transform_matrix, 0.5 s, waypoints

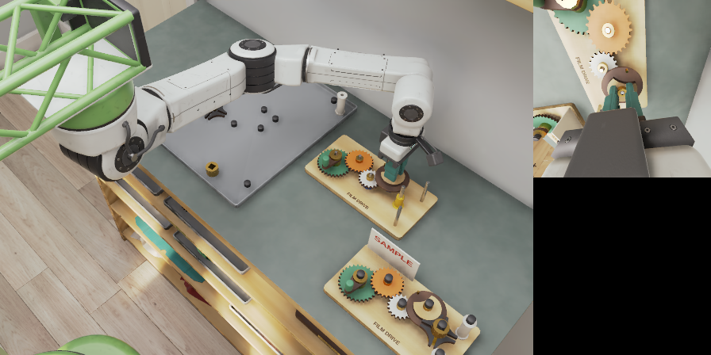R 832 -277 897, 0 0 -100, 100 1 0, 16. Base. Camera 87 -632 1916, 42 43 -80, 70 -71 -2
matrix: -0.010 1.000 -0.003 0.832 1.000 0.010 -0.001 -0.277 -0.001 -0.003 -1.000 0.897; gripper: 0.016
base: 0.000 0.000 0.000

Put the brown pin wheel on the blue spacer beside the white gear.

matrix: -0.001 1.000 -0.004 0.832 1.000 0.001 -0.001 -0.277 -0.001 -0.004 -1.000 0.891; gripper: 0.000
